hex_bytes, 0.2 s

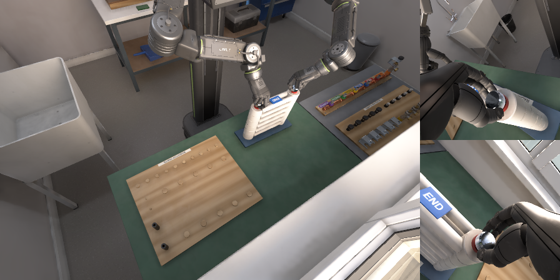R 212 609 577, 0 100 1, 59 1 -81, 23, tips 12 21 104, 20 57 105, 4 57 105, -9 36 47, -18 35 42. L 390 610 670, 0 100 -1, 100 0 -3, 23, tips 13 -22 104, 20 -59 105, 5 -57 105, -8 -36 47, -18 -35 42. Base. Camera 1642, 2 84 54, 100 -2 0

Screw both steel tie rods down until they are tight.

7FB8087FC8037EE8CDE698008008008008008008008008008008008008008008008008008007FC80D8CEE59800800800800800800800800800800800800800800800800800800
